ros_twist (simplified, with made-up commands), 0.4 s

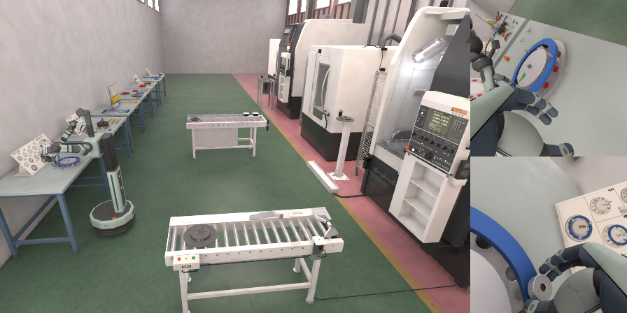R 556 -115 910, -1 0 -100, 69 73 -1, 34, tips 12 16 104, 20 62 105, 5 62 105, -8 34 54. L 426 186 970, 0 0 -100, -1 100 0, 35, tips 12 -16 104, 20 -63 105, 5 -63 105, -8 -34 55. Base. Camera -1189 3054 2307, -12 -91 -41, -99 12 1

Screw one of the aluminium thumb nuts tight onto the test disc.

right_twist: {linear: {x: 0.005, y: -0.001, z: 0.001}, angular: {x: 0.01, y: -0.02, z: 2.00}}
right_gripper: {position: 0.034}
right_thumb: {thumb_x: 0.000, thumb_y: 0.000, thumb_z: 0.000}
right_index: {index_x: 0.000, index_y: 0.000, index_z: 0.000}
right_middle: {middle_x: 0.000, middle_y: 0.000, middle_z: 0.000}
right_ring: {ring_x: 0.000, ring_y: 0.000, ring_z: 0.000}
left_twist: {linear: {x: 0.000, y: 0.000, z: 0.000}, angular: {x: 0.00, y: 0.00, z: 0.00}}
left_gripper: {position: 0.035}
left_thumb: {thumb_x: 0.000, thumb_y: 0.000, thumb_z: 0.000}
left_index: {index_x: 0.000, index_y: 0.000, index_z: 0.000}
left_middle: {middle_x: 0.000, middle_y: 0.000, middle_z: 0.000}
left_ring: {ring_x: 0.000, ring_y: 0.000, ring_z: 0.000}
cmd_vel: {linear: {x: 0.000, y: 0.000}, angular: {z: 0.000}}
